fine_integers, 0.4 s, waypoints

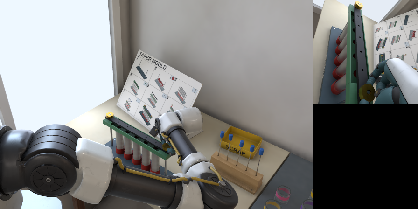R 429 -453 948, 0 0 -100, 96 29 0, 12, tips 17 28 106, 18 66 107, 7 44 65, -10 41 58, -21 41 52. Base. Camera -426 -314 1729, 82 -10 -56, -11 -99 1
42916,-45286,94817,-18750,-25161,44,1204,1693,2820,10599,1764,6644,10679,662,4403,6497,-950,4054,5799,-2127,4051,5236,0,0,0

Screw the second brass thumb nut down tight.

42820,-45295,94804,-26638,-16601,-37,0,1804,3319,10403,1841,6049,10593,662,4453,6296,-1031,4245,5630,-2105,4091,5159,-4,2,-3
